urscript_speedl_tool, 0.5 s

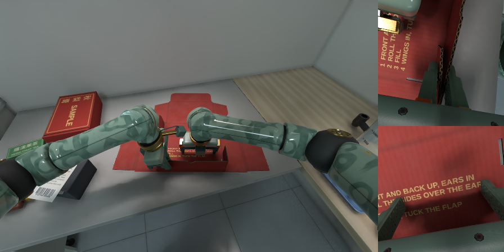R 37 531 352, 0 97 23, 100 0 0, 109. L -72 492 275, 23 97 0, -1 0 -100, 11. Base. Head 0 48. Camera 548, 0 74 67, 100 0 0

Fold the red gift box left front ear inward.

speedl(in_tool([0.000, 0.000, 0.000, 0.00, 0.01, 0.00]), a=5) # right
rq_move(0) # right
speedl(in_tool([0.000, -0.035, -0.004, 0.01, 0.00, -0.01]), a=5) # left
rq_move(33) # left
set_base([0.000, 0.000, 0.000])
set_head([0.00, 0.00])
